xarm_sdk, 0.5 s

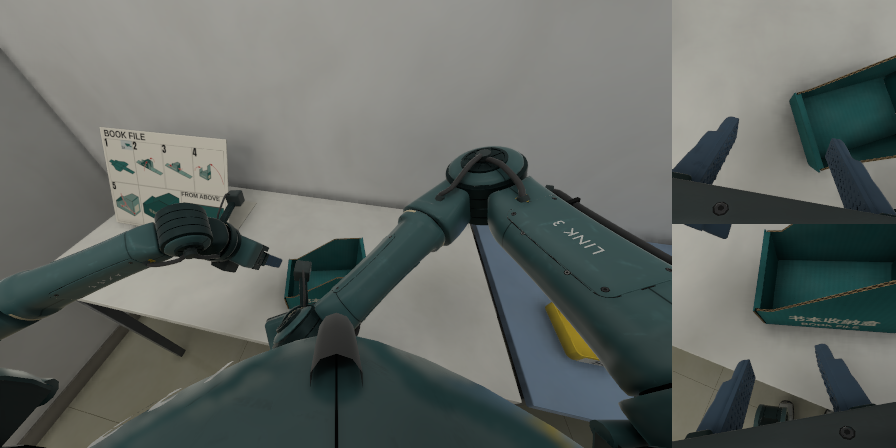R 296 70 123, 50 18 -85, 34 -94 0, 55. L 415 172 163, 43 -20 -88, -43 -90 -1, 79. Base. Head 0 46. Camera 110 0 578, 70 0 -72, 0 -100 0
right.set_servo_cartesian([295.9, 69.9, 122.9, 179.8, -32.0, 20.1])
right.set_gripper_position(428)
left.set_servo_cartesian([414.7, 172.3, 163.0, -179.6, -28.5, -25.4])
left.set_gripper_position(614)
base.move(0.0, 0.0, 0.0)
head.move(0.1, 45.7)

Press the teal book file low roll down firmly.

finish()
